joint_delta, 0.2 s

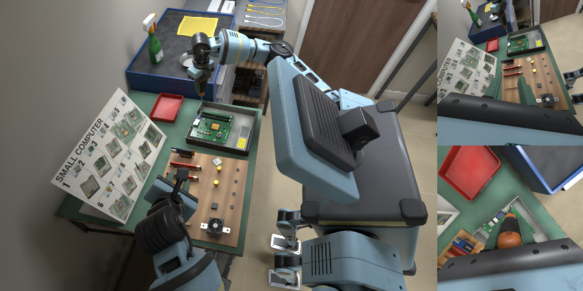R joints 134 48 -95 68 -84 98 51, 607 -403 168, 4 0 -100, -51 -86 -2, 33. L joints -39 128 93 97 -45 62 -69, 528 133 325, 16 -79 -59, -87 17 -47, 35. Torso joints 383. Base. Camera 365 417 911, 11 -57 -81, -98 -20 0

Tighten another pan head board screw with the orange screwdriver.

R496495491497498496790467 L496500498500500498498500 T502 B500500500
